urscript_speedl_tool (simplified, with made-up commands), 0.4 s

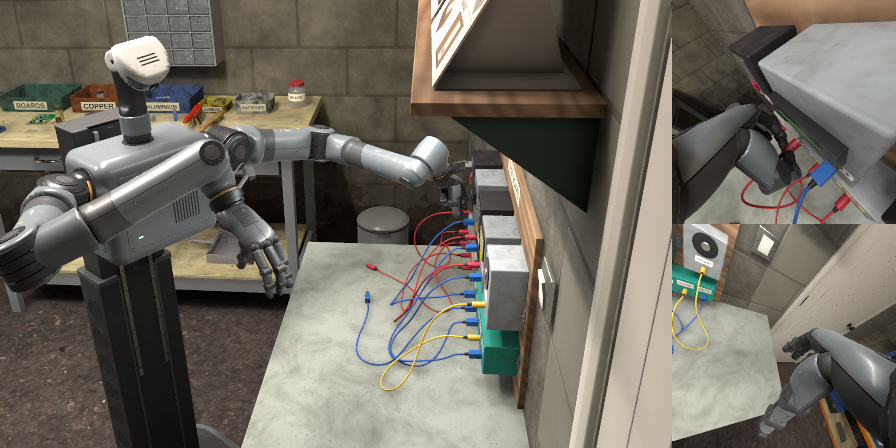R -156 660 1124, 0 100 0, 73 0 -68, 96, tips 17 -13 122, 29 106 123, 6 107 125, -18 107 121. L 297 807 1647, 17 97 -16, -36 -9 -93, 0, tips 27 -33 107, 25 -56 109, 6 -44 65, -13 -41 58. Base. Camera 1002, -1 45 89, 100 3 0

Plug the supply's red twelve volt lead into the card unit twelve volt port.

right: speedl(in_tool([0.000, 0.000, 0.000, 0.00, 0.00, 0.00]), a=5)
right: rq_move(0)
right: set_thumb([0.000, 0.000, 0.000])
right: set_index([0.000, 0.000, 0.000])
right: set_middle([0.000, 0.000, 0.000])
right: set_ring([0.000, 0.000, 0.000])
left: speedl(in_tool([0.009, -0.002, 0.003, 0.00, 0.00, 0.00]), a=5)
left: rq_move(255)
left: set_thumb([0.000, 0.000, 0.000])
left: set_index([0.000, 0.000, 0.000])
left: set_middle([0.000, 0.000, 0.000])
left: set_ring([0.000, 0.000, 0.000])
set_base([0.000, 0.000, 0.000])
